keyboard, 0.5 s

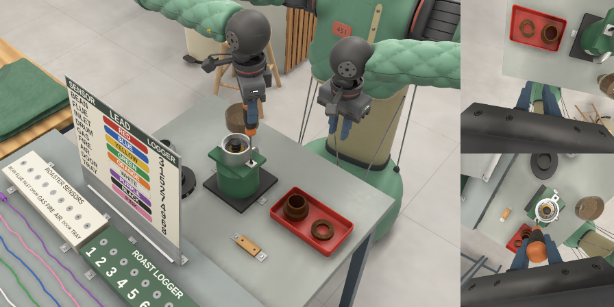R 9 691 780, 0 100 0, -16 0 99, 29. L 217 767 787, 0 100 0, -73 0 69, 22. Camera 989, -4 72 69, 100 5 0

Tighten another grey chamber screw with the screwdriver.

R> a1 s2 e61 x5
